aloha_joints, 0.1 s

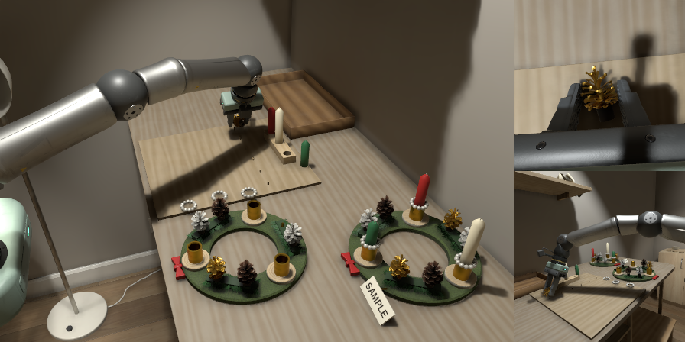R joints -12 71 30 39 -3 62 -68, 713 369 927, 0 47 -88, 100 -2 0, 38. Torso joints 539. Camera 387 -767 1572, 26 78 -57, 94 -33 -1
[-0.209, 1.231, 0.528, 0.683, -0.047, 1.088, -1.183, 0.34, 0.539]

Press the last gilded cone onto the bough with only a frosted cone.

[-0.145, 1.081, 0.510, 0.957, -0.032, 0.944, -1.088, 0.26, 0.539]
